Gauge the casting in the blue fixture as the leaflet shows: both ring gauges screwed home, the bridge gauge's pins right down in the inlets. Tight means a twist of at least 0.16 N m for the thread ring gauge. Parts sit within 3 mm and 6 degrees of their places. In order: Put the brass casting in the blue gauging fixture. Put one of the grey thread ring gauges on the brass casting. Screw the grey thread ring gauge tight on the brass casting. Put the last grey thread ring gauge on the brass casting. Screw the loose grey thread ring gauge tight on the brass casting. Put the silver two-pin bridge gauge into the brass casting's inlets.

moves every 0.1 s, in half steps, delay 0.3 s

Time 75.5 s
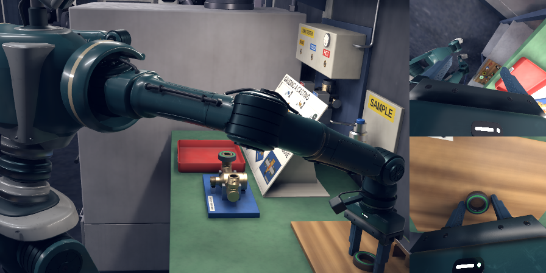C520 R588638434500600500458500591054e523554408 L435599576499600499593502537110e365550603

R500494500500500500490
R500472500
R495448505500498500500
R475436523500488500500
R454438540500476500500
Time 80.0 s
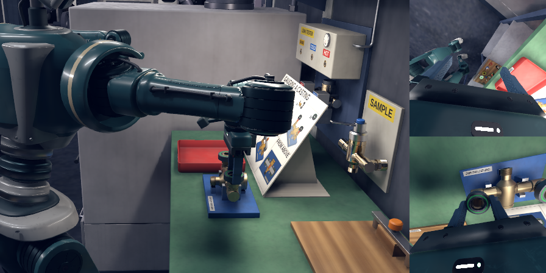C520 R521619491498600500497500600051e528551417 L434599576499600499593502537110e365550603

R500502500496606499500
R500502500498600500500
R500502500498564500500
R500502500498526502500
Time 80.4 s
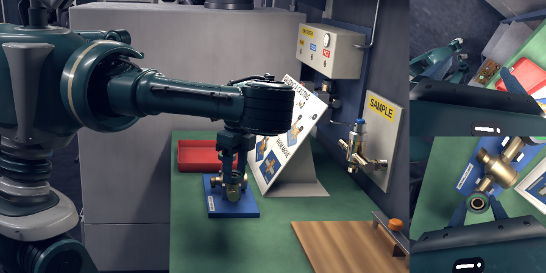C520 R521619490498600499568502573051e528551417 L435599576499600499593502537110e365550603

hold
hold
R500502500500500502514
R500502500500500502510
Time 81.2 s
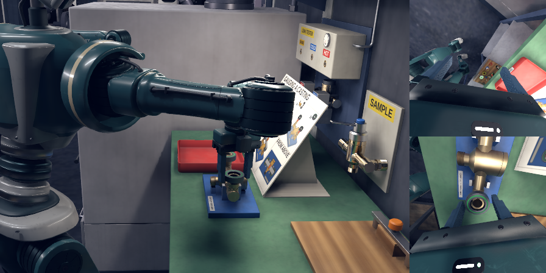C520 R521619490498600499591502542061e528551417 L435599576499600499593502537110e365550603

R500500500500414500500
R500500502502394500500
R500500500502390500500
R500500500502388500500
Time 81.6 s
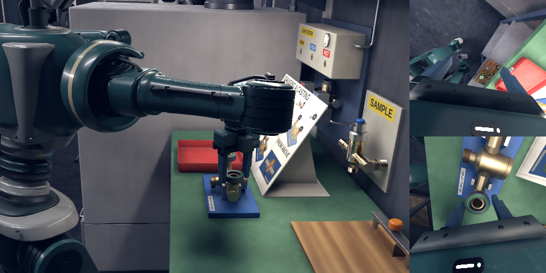C520 R521619490498600499579503562061e528551417 L435599576499600499593502537110e365550603

R500500500500388502500
R500500500500390502500e500494502
R500500500502390500500
R500498500502390500500
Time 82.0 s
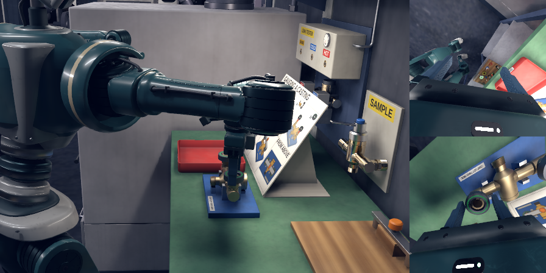C520 R521619491498600499519501598061e528551417 L435599576499600499593502537110e365550603

R500500498502390502500
R500500500502388502500
R500500500502390500500e498496498
R500500500502390500500
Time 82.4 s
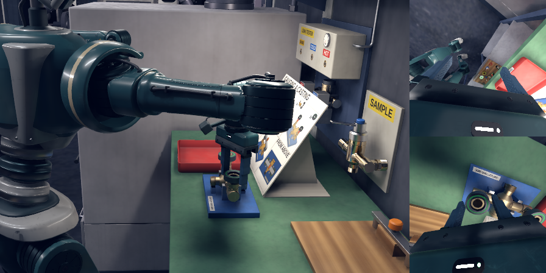C520 R521619491498600498433500574061e528551418 L435599576499600499593502537110e365551603

R500498500502390500500
R500500500502390502500
R500500500502390502500
R500500500500390500500e501496504
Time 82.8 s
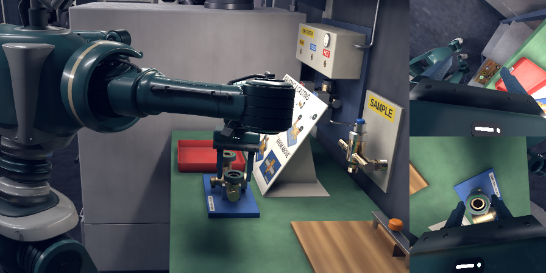C520 R521619491498600499400498501061e528550417 L435599576499600499593502537110e365551603

R500500500502390500500
R500500500502388500500
R500500500502390502500
R500500500500390502500
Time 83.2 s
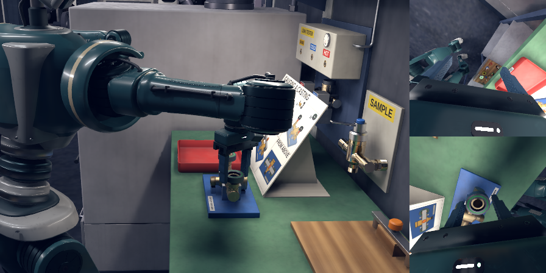C520 R521619490498600498424497436061e528551417 L435599576499600499593502537110e365550603

R500500500502390500500e500494502 Le500500498
R500500500502390500500
R500498500502388500500
R500500500500390502500
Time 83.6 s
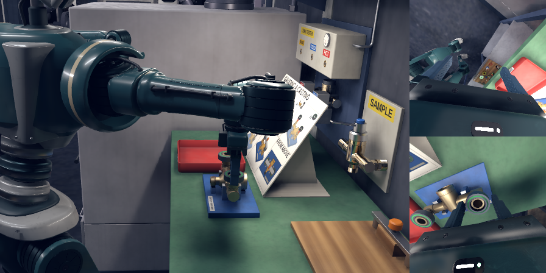C520 R521619490498600498505498400061e528551417 L435599576499600499593502537110e365550603

R500500500500390502500
R500500500502390500500
R500500500502396500500
R500500500500436500500e500494502
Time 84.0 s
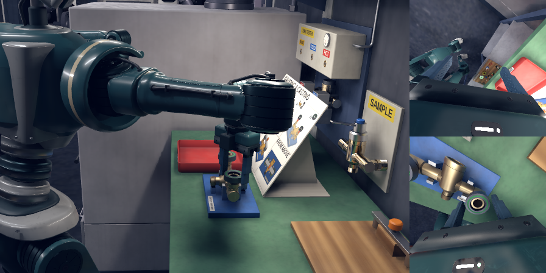C520 R521619491498600498577501436061e528550417 L435599576499600499593502537110e365550603

R500500500500476500500
hold
R500500500500500500460
R500500500500500500460
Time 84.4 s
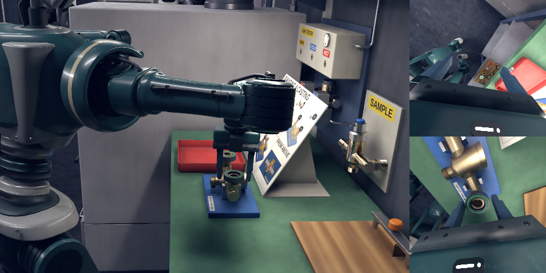C520 R521619491498600499600502491061e528550418 L435599576499600499593502537110e365550603

R500500500500500500460
R500500500500500500490
R500500500500508500490
R500500500500546500490
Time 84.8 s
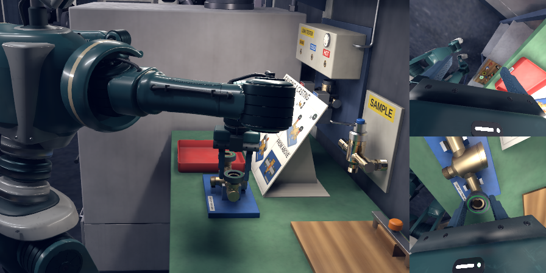C520 R521619491498600499600502491051e528550418 L435599576499600499593502537110e365550603

R500500500498588500500
R500500500498608500500
R500500500498612500500
R500500500498612498500e500498502
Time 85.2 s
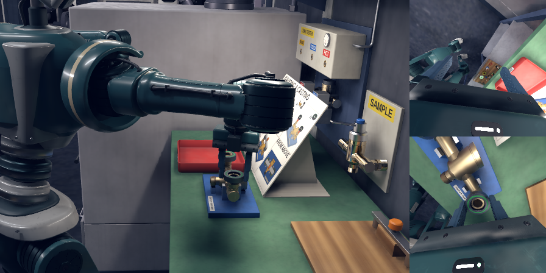C520 R521619491498600499597502478051e528550417 L435599576499600499593502537110e365550603

R500500500498610498500
R500500500498610498500
R500500500498610498500
R500500500496612499500e501496506
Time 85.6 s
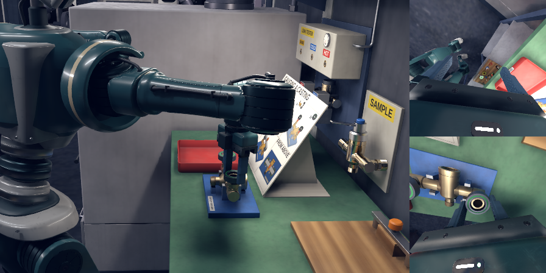C520 R521619491497600499550500414051e528551417 L435599576499600499593502537110e365550603

R500500500496612499500
R500500500496612499500
R500500500498612500500
R500500500498612500500
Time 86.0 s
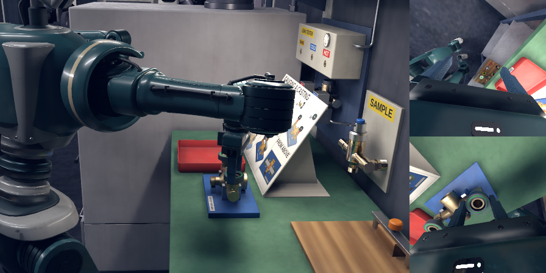C520 R521619491498600499461499408051e528551417 L435599576499600499593502537110e365550603

R500500500498610500500e501494504 Le500500498
R500500500498612500500
R500500500498612502500
R502500500498612502500
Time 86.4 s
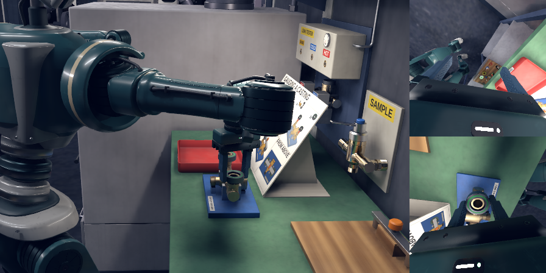C520 R521619491498600499406498466051e528551417 L435599576499600499593502537110e365550603

R500500500498612500500
R500500500498610500500
R500500500498612500500e500496502
R500500500498612498500
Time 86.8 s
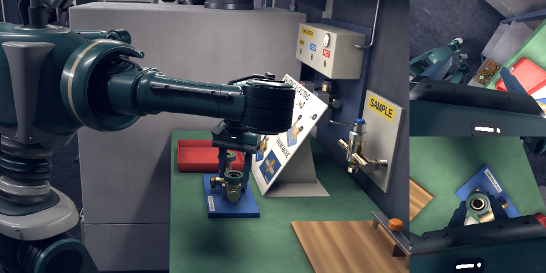C520 R521619490498600499411499546051e528551417 L435599576499600499593502537110e365550603

R500500500498610498500
R500500500498612498500
R500500500496610499500
R500500500496610499500
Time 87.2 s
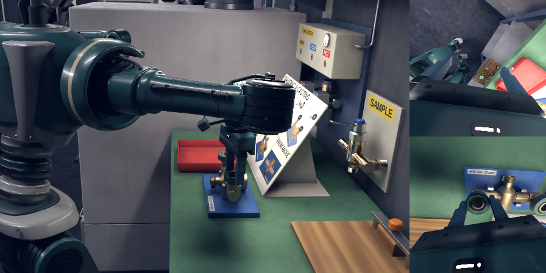C520 R521619490498600499475500597051e528550417 L435599576499600499593502537110e365550603

R500500500496610499500e501494504 Le500500498
R500500500496612499500
R500500500496606499500
R500500500498566502500
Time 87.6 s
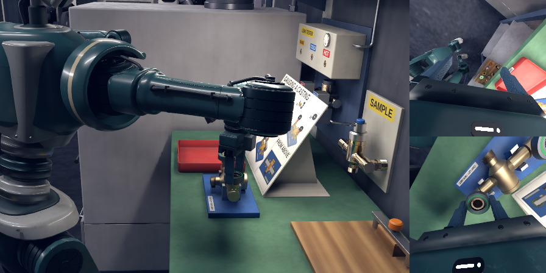C520 R521619491498600500553501585051e528551417 L435599576499600499593502537110e365550603

R500500500500524502500
hold
hold
R500500500500500502514
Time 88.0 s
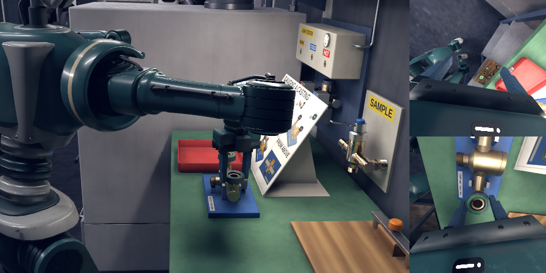C520 R521619491498600499591502540051e528551417 L435599576499600499593502537110e365550603

R500500500500500502510
hold
hold
R500500500500492500500
R500500500500454500500
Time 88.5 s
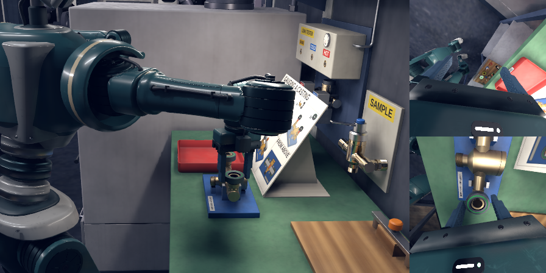C520 R521619491498600499592502539061e528551417 L435599576499600499593502537110e365550603

R500500500500412500500
R500500500502394500500e500494502 Le500500498
R500500500502390500500
R500500500502388500500
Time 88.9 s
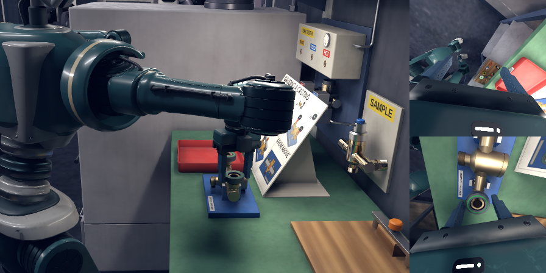C520 R522619491498600499586502551061e528551417 L435599576499600499593502537110e365550603

R498500500500390502500
R500500500500388502500
R500500500502390500500
R500500500502390500500
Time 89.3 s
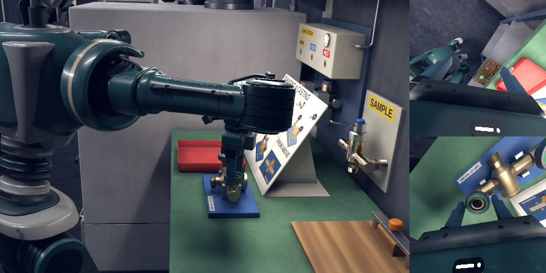C520 R521619491498600499523501597061e528550417 L435599576499600499593502537110e365550603

R500500500502390500500e498496500
R500500500502388502500
R500500500502390502500
R500500500502390500500
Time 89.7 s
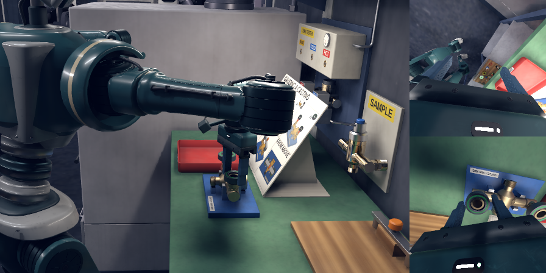C520 R521619491498600499453500588061e528551417 L435599576499600499593502537110e365550603

R500500500502390500500
R500500500502390502500e500494502 Le500500498
R500500500502392502500
R500500500502390500500
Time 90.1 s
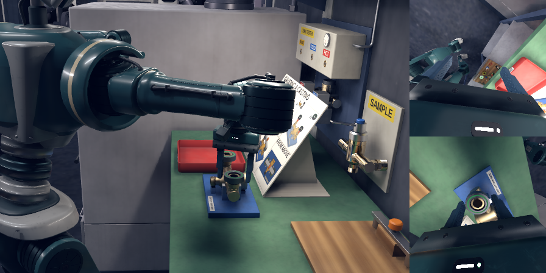C520 R521619491498600499401498515061e528551417 L435599576499600499593502537110e365550603

R500500500502390500500
R500500500500390500500
R500500500500388500500
R500500500502390502500e498496502
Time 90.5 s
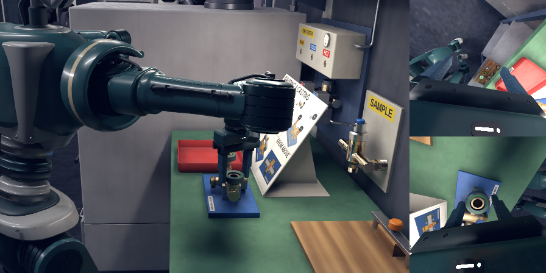C520 R521619491498600499416497446061e528550417 L435599576499600499593502537110e365550603

R500500498502390502500
R500498500502390500500
R500500500502388500500
R500500500500390502500
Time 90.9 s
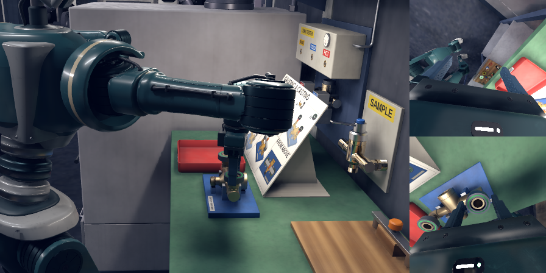C520 R521619491498600499493498400061e528550418 L435599576499600499593502537110e365550603

R500500500500388502500e501496504
R500500500502390500500
R500500500502398500500
R500500500500434500500
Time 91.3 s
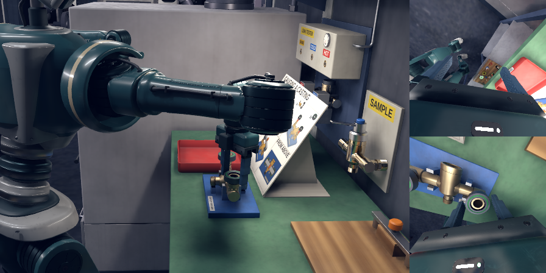C520 R521619490498600499568500427061e528551417 L435599576499600499593502537110e365550603

R500500500500478500500
hold
R500500500500500500460
R500500500500500500460
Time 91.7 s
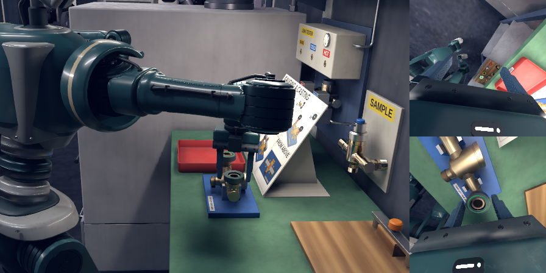C520 R521619491498600499599502486061e528550418 L435599576499600499593502537110e365550603

R500500500500500500460
R500500500500500500460
R500500500500508500490
R500500500500546500490
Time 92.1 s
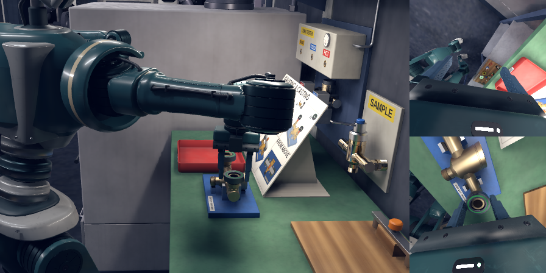C520 R521619491498600499599502488051e528550417 L435599576499600499593502537110e365550603

R500500500500588500490e498496502
R500500500498606500500
R500500500498610500500
R500500500498610498500
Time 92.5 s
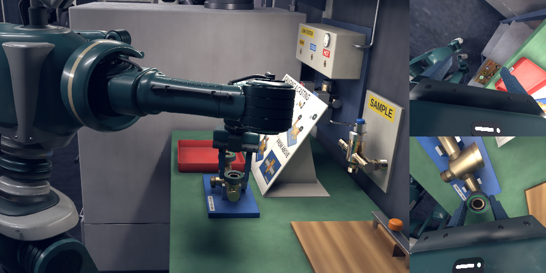C520 R521619491498600499597502474051e528551417 L435599576499600499593502537110e365550603

R500500500498610498500
R500500500498610498500
R500500500496612499500e501496506
R500500500496608499500
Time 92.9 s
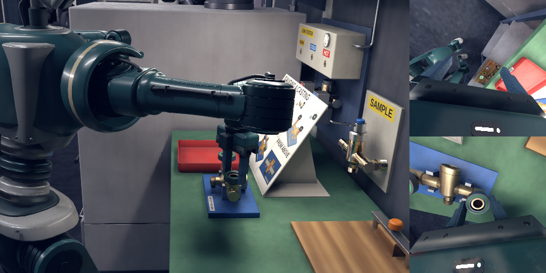C520 R521619491498600499548500412051e528551417 L435599576499600499593502537110e365550603

R500500500496610499500
R500502500498612498500
R500502500498612500500e499496504
R500500500498610500500
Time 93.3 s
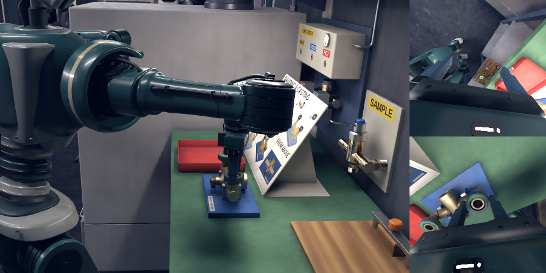C520 R521619490498600499469498405051e528550417 L435599576499600499593502537110e365550603

R500500500498612500500
R500500500498610500500
R500500502498612500500
R500500502498610500500
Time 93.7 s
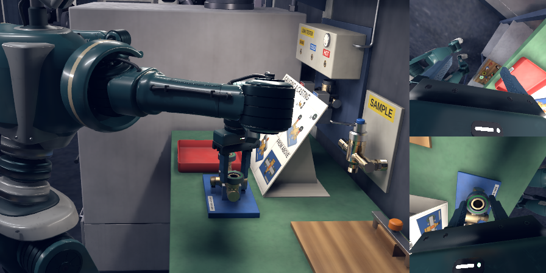C520 R521619490498600499409498458050e528550417 L435599576499600499593502537110e365550603

R500500500498610500500e499498504
R500500500498610500500
R500500500498610500500
R500500500498610498500
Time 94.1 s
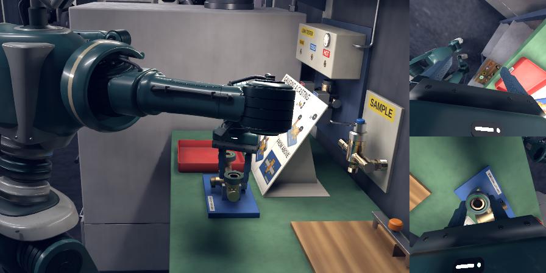C520 R521619491498600499408499538050e528551417 L435599576499600499593502537110e365550603

R500500500498610498500e500498502
R500500500498610498500
R500500500496612499500
R500500500496610499500
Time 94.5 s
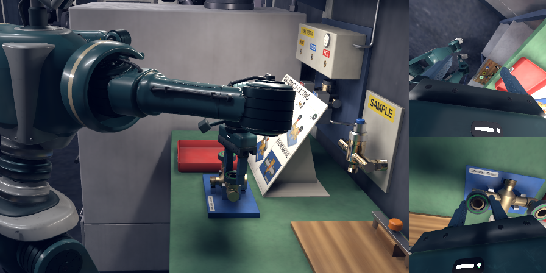C520 R521619491498600499465500594050e528551417 L435599576499600499593502537110e365550603

R500500500496610499500e501496506
R500502500496610499500
R500502500496602499500
R500502500498566500500
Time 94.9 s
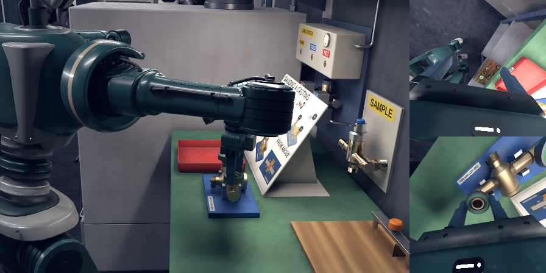C520 R521619491498600500536501593050e528551417 L435599576499600499593502537110e365550603

hold
R502500500498504502500
hold
hold
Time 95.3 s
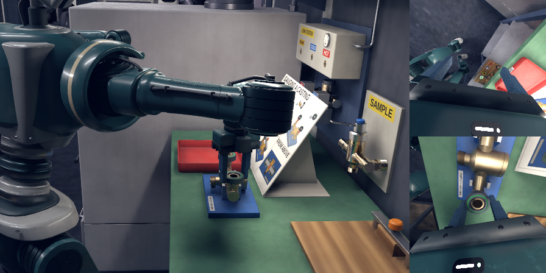C520 R521620490499600499591501541050e528551417 L435599576499600499593502537110e365550603

R500502500500500502514
R500502500500500502511
R500500500
hold
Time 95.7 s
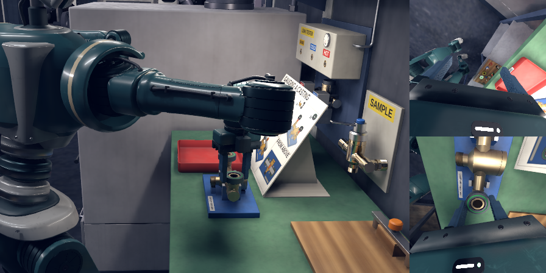C520 R521619490498600499592502539050e528551417 L435599576499600499593502537110e365550603

R500500500500492500500
R500500500500454500500
R498500500500414500500
R498500500502394500500e500494502 Le500500498
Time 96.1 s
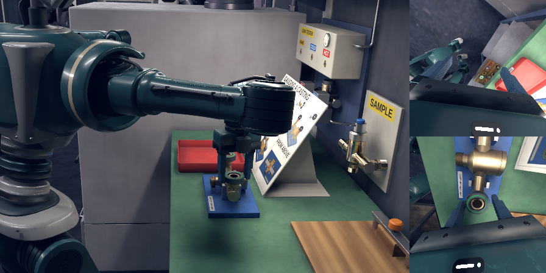C520 R522620491498600499592503539061e528551417 L435599576499600499593502537110e365550603

R500500500502390500500
R502500500502390500500
R500500500502388502500
R500500500502390502500
